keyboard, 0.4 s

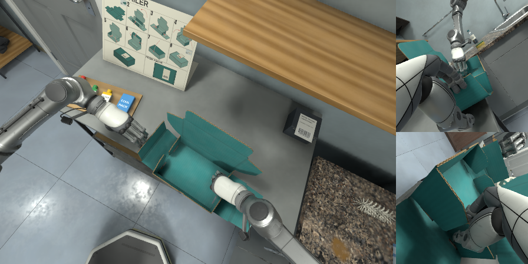R 174 709 105, 20 90 38, -88 0 47, 0, tips 17 42 134, 22 57 135, 7 54 134, -11 53 129. L -152 638 236, 41 88 -22, -78 47 42, 50, tips 13 -18 134, 25 -84 136, 7 -84 135, -11 -84 132. Base. Camera 738, 11 91 40, 99 -12 0

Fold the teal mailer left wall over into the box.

R> thumb -1 -1 1 index 0 -2 -2 L> d48 r15 s25 i1 j2
